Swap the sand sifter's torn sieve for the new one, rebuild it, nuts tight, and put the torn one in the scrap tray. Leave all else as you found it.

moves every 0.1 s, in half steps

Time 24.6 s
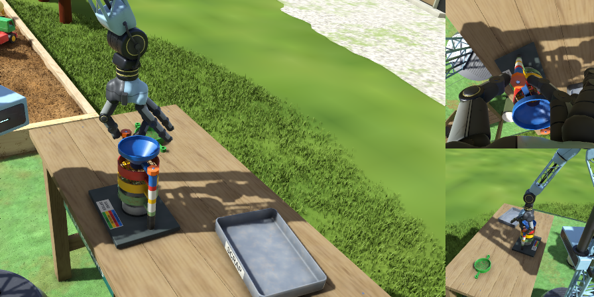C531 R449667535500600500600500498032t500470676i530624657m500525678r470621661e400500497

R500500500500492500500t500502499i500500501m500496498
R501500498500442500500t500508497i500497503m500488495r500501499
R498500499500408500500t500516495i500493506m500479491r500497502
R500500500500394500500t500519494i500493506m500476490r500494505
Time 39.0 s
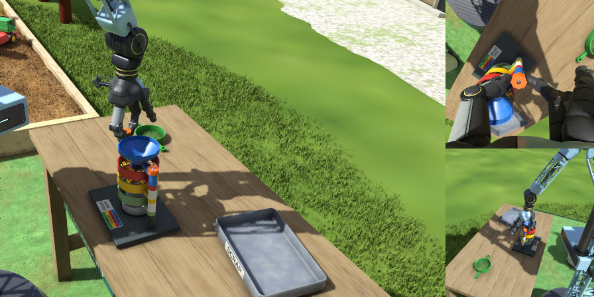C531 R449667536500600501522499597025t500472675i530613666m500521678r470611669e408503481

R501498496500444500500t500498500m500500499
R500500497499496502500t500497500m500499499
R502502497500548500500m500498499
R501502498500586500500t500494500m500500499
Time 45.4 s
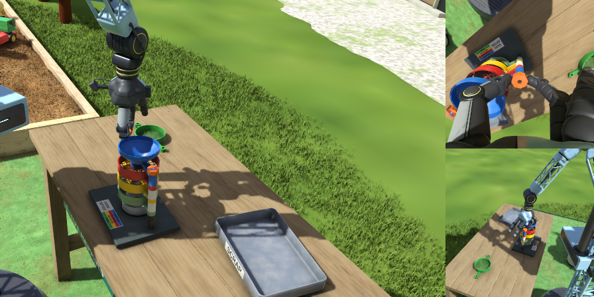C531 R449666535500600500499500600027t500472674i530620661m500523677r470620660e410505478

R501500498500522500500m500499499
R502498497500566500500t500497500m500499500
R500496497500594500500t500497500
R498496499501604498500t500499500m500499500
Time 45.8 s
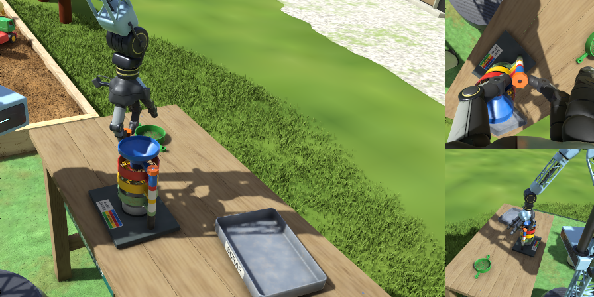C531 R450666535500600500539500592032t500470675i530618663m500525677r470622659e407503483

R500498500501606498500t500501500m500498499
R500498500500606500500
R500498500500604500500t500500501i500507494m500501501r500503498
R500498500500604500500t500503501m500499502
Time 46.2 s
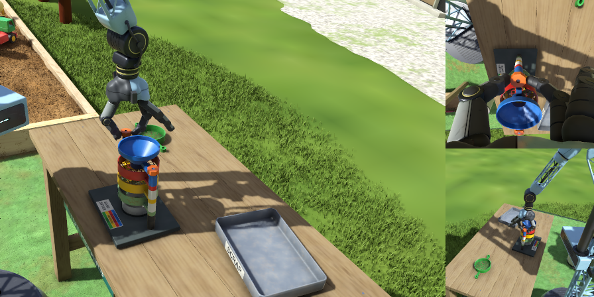C531 R450666535500600500593500537030t500470675i530619662m500523677r470623658e401500492

R500500500500598500500t500501500i500506495m500500501r500501499
R499500502500556500500t500508498i500499500m500489497r500495504
R499500502500502500500t500515495i500494505m500480491r500493506
R501498498500448500500t500518494i500493506m500475489r500492506
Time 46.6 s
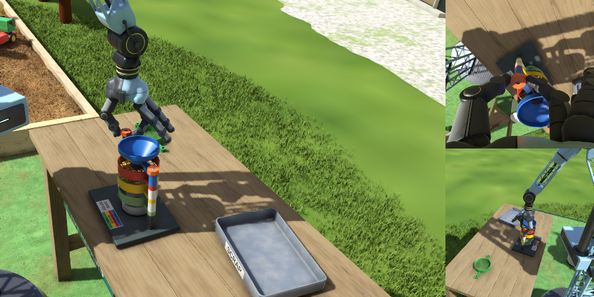C531 R449666535500600500600500496025t500472675i530621660m500520677r470621660e399500496

R501498498500412500500i500492506m500477490r500492506
R501498498500396500500t500519494i500492506m500476490r500492506
R500498497500390500500i500492506m500476490r500492505
R501498496500390500500i500492505r500492505
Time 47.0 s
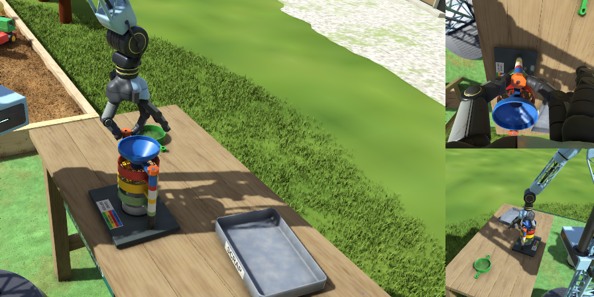C531 R449666536500600500578500563024t500473675i530612667m500520677r470612667e403501489

R502498497500392500500i500492505m500475489r500492505
R502500497500394500500t500517494i500493505m500474489r500492505
R504500495500398500500i500492504r500492504
R504496495500430500500i500495503r500492504
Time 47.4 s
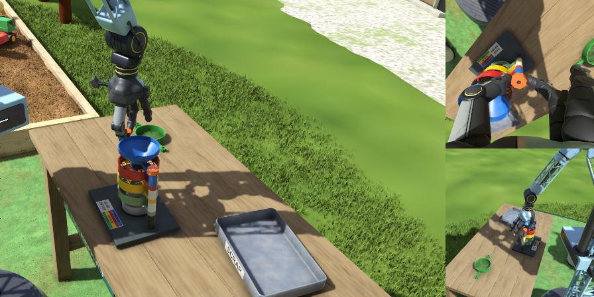C531 R449666536500600500511500599024t500474675i530604673m500521677r470602672e408503480

R504494495500472500500i500500499r500493504
Ri500498501r500495503
R505496497
Rt500515495i500495502m500474489
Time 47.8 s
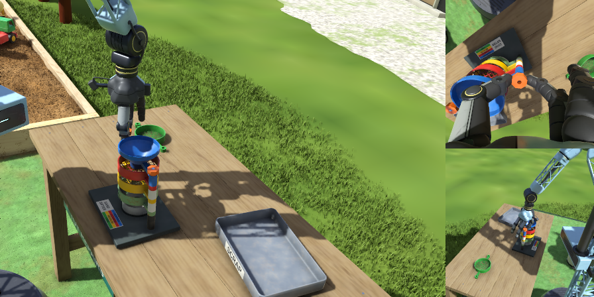C531 R449665536500600500499500600023t500474675i530600674m500521677r470595676e408504478

hold
hold
R504484495i500497501m500475489
R502468497e482488484
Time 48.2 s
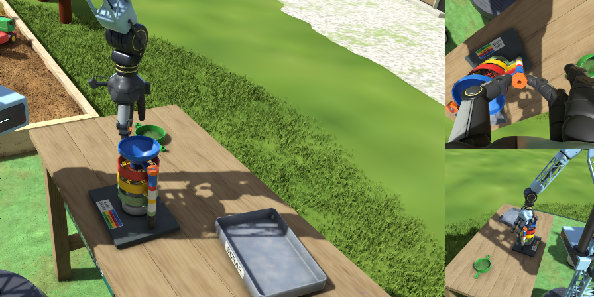C531 R449663536500600500499500600024t500474675i530596676m500521677r470595676e408503478

R495468509
R483482525
R467506553500502500500
R453528570500504500500
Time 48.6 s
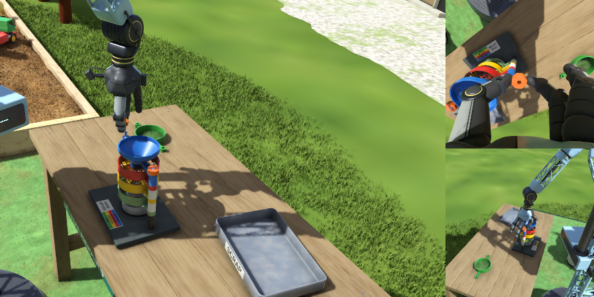C531 R444662543500600501501499600024t500474675i530594676m500521677r470595676e405502480

R452548571500504500500
R455562564500504500500
R466578550
R474592536500502500500
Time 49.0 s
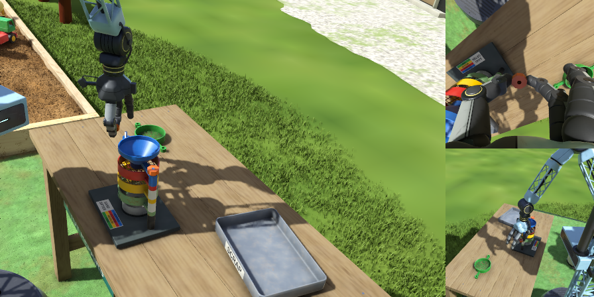C531 R436677556500600500503500600024t500474675i530594676m500521677r470595676e412508496

R484602523
R490604515t500514495
R495602506
R499602502
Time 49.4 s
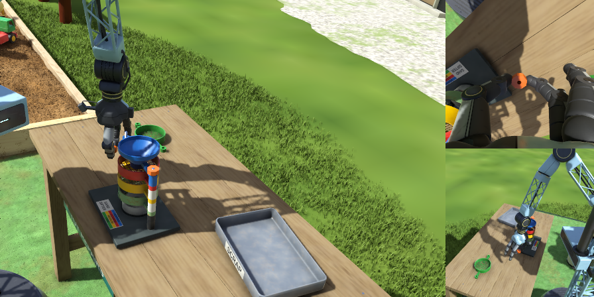C531 R434699559499600500504500600024t500474675i530594676m500521677r470595676e421522513

R500596500
R501588498
R501562498
R500536497
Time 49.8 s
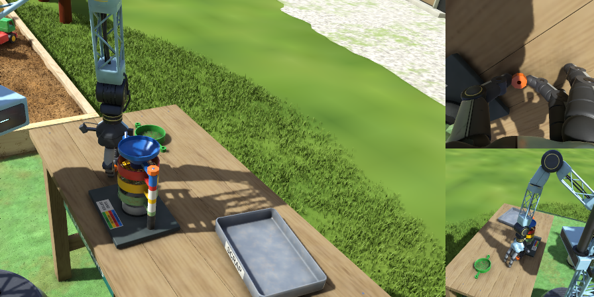C531 R434716559499600500504500600024t500474675i530594676m500521677r470595676e425535527

R500518500
R500514500t500516494m500474489
hold
Rm500474489
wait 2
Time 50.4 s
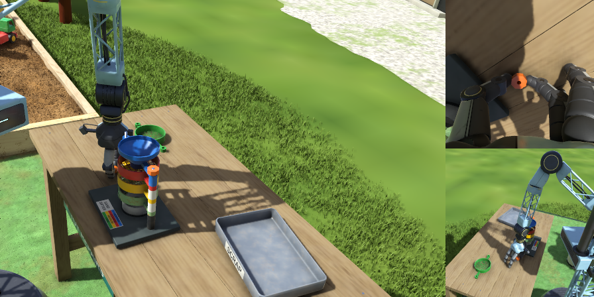C531 R434716559500600499504501600023t500474675i530594676m500520677r470595676e425536529

Rt500510497m500484494
R500514497501498498500t500502499m500497499
Rt500499500m500501500
R500512500502500501500
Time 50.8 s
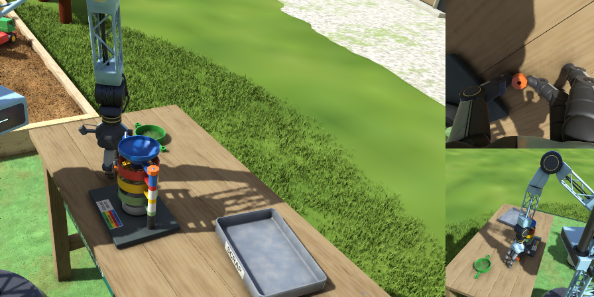C531 R434717559501600499503501600025t500473674i530594676m500522676r470595676e424536530

R500510500502500501500t500498501m500501501
Rt500498501m500501501
Rt500494501m500504501
Rt500493501m500505501
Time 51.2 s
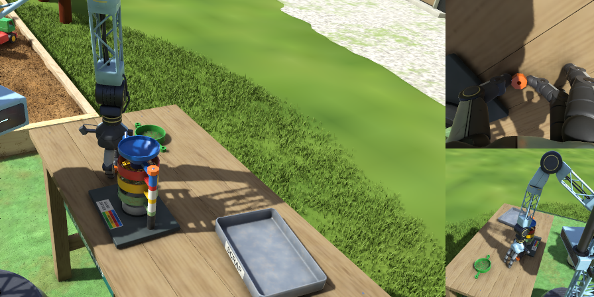C531 R434717559500600500503500600026t500472674i530594676m500522676r470595676e424536529

Rm500506501
Rt500492502m500506502
R500506497m500507502
R500490497t500491503
R500474497m500507503
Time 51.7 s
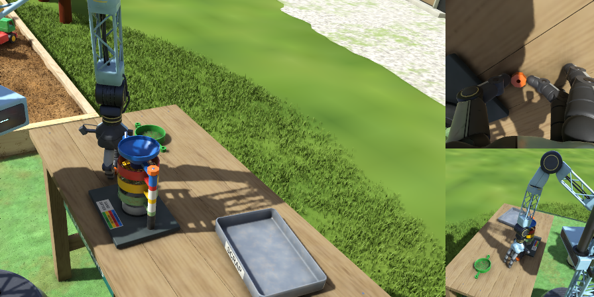C531 R434716559500600500503500600036t500467675i530594676m500527677r470595676e424535529

R500476500t500498501i500507497m500504501r500507497
Rt500502500i500518490m500501500r500517491
Rt500504500i500520489r500517490
R498500499t500503500i500519488r500516489
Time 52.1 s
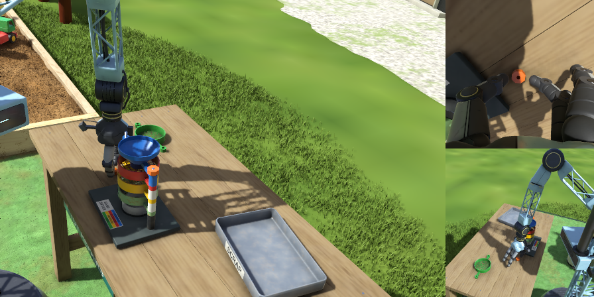C531 R434713559500600500503500600041t500466676i530609669m500530678r470608670e424533526

Ri500514490m500501500r500513490
Ri500510492r500512491
hold
Ri500503497r500505496
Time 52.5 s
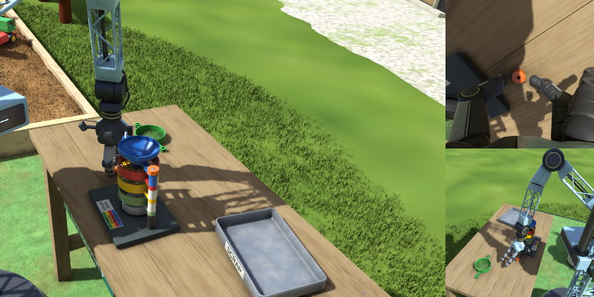C531 R434713559500600500503500600040t500467676i530623659m500530678r470623658e424533526

hold
Ri500501499
Ri500504497
R500496500
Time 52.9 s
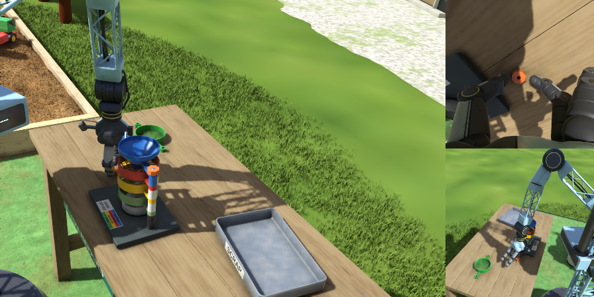C531 R434713558500600500503500600040t500467676i530622659m500530678r470625657e424533526

R500476500i500502498
R500450500
R500420500
R501400498
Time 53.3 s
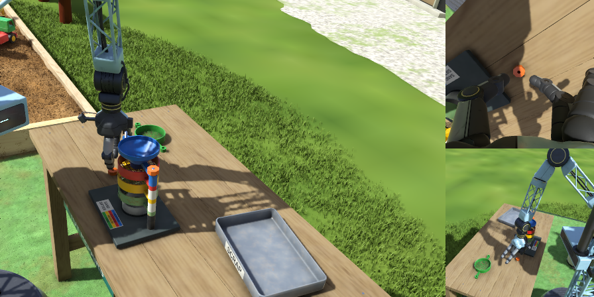C531 R434703559501600500503500600040t500467676i530625657m500531678r470625657e421525519

R501390498
R500390497
R505390491
R511394483
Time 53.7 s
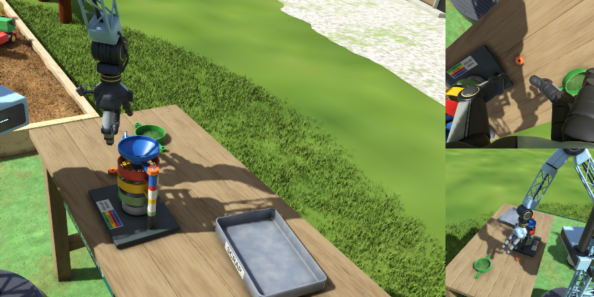C531 R434679558501600500503500600040t500467676i530625657m500531678r470625657e413511502

R515410474e466456423
R519428466499504502500
R524448463499518502500
R524462463500530503500
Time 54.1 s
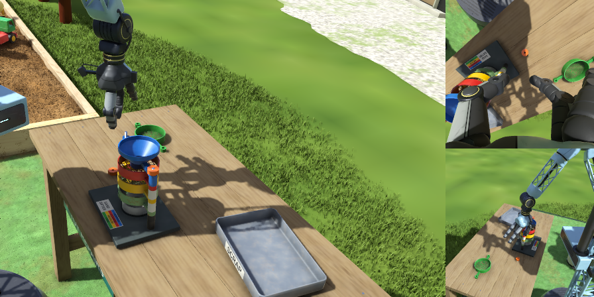C531 R438663551501600500508500600040t500467676i530625657m500531678r470625657e405502489

R524472460502536501500
R527478455500538500500
R528482451500538500500
R531486448499538502500
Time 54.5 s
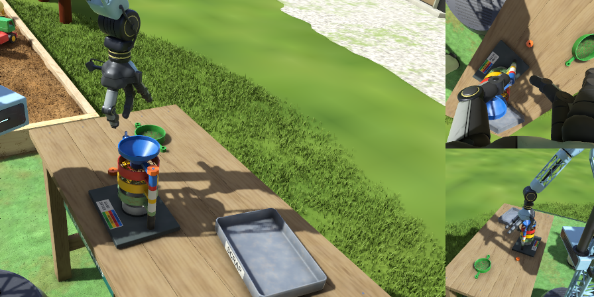C531 R444658542500600501535499594040t500467676i530625657m500531678r470625657e400499483

R536490441499538502500
R538494438500536500500
R538496438500536500500
R538496438498538499500
